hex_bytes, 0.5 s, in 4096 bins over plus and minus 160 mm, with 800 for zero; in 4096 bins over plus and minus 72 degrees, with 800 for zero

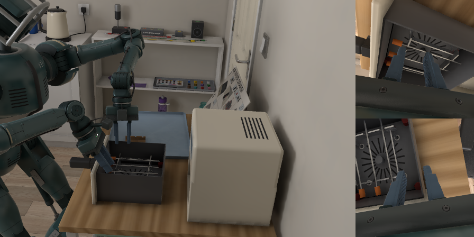R -180 668 1001, 51 86 0, -2 0 -100, 30. L -159 673 1171, 5 96 -29, 99 -1 12, 30. Base. Camera 1587, 2 44 90, 100 -5 0

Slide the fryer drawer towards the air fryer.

800800800800800800BB08887E07A769A765438B91800800800
